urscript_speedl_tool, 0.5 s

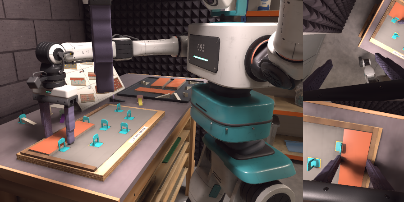R -291 336 689, -3 100 1, -93 -3 36, 75. L -85 84 410, 0 100 0, -24 0 97, 128. Base. Camera 1277, 0 31 95, 100 1 0

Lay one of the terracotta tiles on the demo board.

speedl(in_tool([0.000, 0.001, 0.003, 0.00, 0.00, 0.00]), a=5) # right
rq_move(84) # right
speedl(in_tool([0.000, 0.000, 0.000, 0.00, 0.00, 0.00]), a=5) # left
rq_move(0) # left
set_base([0.000, 0.000, 0.000])
